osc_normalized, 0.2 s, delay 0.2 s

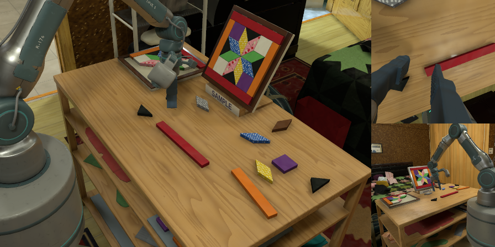R 520 -122 83, -17 -16 -97, -69 -68 24, 47. Base. Camera -279 -870 840, 60 52 -61, 66 -75 2

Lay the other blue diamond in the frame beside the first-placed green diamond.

[0.106, -0.284, -0.002, 0.022, -0.053, -0.378, -0.04, 0.000, 0.000, 0.000]
